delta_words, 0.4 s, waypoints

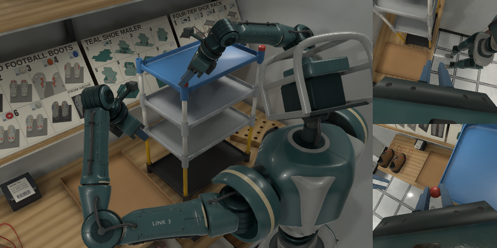R -12 541 950, -57 81 14, 24 0 97, 25. L -133 613 770, 39 83 39, 66 5 -75, 18. Base. Camera 1127, 0 60 80, 100 1 0

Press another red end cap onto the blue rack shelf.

R up 5 tipright 1 close 25 L left 1 away 1 B500500500
